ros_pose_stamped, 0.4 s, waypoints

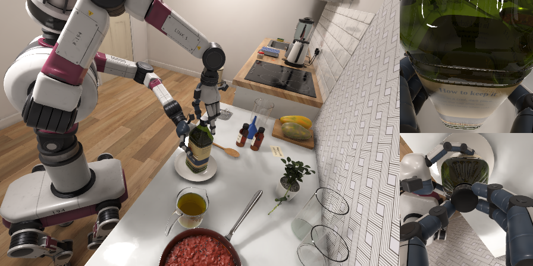R 577 -245 277, 0 0 -100, 33 -95 0, 23, tips 0 -22 144, 23 15 146, 0 18 146, -23 78 145. L 583 -238 112, 24 -91 -34, -97 -26 1, 73, tips 0 46 144, 23 -44 147, 0 -44 147, -23 -44 147. Camera 277 -798 683, 38 70 -60, 91 -39 12
right_pose: {position: {x: 0.5775, y: -0.2452, z: 0.2766}, orientation: {x: 0.986, y: 0.165, z: -0.001, w: 0.000}}
right_gripper: {position: 0.0231}
right_thumb: {thumb_x: 0.0000, thumb_y: -0.0225, thumb_z: 0.1438}
right_index: {index_x: 0.0230, index_y: 0.0154, index_z: 0.1460}
right_middle: {middle_x: 0.0000, middle_y: 0.0184, middle_z: 0.1457}
right_ring: {ring_x: -0.0230, ring_y: 0.0783, ring_z: 0.1453}
left_pose: {position: {x: 0.5831, y: -0.2380, z: 0.1121}, orientation: {x: 0.652, y: -0.496, z: 0.453, w: 0.351}}
left_gripper: {position: 0.0730}
left_thumb: {thumb_x: 0.0000, thumb_y: 0.0463, thumb_z: 0.1445}
left_index: {index_x: 0.0230, index_y: -0.0441, index_z: 0.1466}
left_middle: {middle_x: 0.0000, middle_y: -0.0444, middle_z: 0.1465}
left_ring: {ring_x: -0.0230, ring_y: -0.0444, ring_z: 0.1466}

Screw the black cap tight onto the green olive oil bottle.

right_pose: {position: {x: 0.5767, y: -0.2437, z: 0.2764}, orientation: {x: 1.000, y: 0.016, z: -0.001, w: 0.000}}
right_gripper: {position: 0.0086}
right_thumb: {thumb_x: 0.0000, thumb_y: 0.0052, thumb_z: 0.1310}
right_index: {index_x: 0.0230, index_y: -0.0063, index_z: 0.1361}
right_middle: {middle_x: 0.0000, middle_y: -0.0049, middle_z: 0.1359}
right_ring: {ring_x: -0.0230, ring_y: 0.0782, ring_z: 0.1453}
left_pose: {position: {x: 0.5822, y: -0.2379, z: 0.1118}, orientation: {x: 0.651, y: -0.498, z: 0.455, w: 0.349}}
left_gripper: {position: 0.0580}
left_thumb: {thumb_x: 0.0000, thumb_y: 0.0143, thumb_z: 0.1382}
left_index: {index_x: 0.0230, index_y: -0.0254, index_z: 0.1445}
left_middle: {middle_x: 0.0000, middle_y: -0.0248, middle_z: 0.1444}
left_ring: {ring_x: -0.0230, ring_y: -0.0249, ring_z: 0.1445}
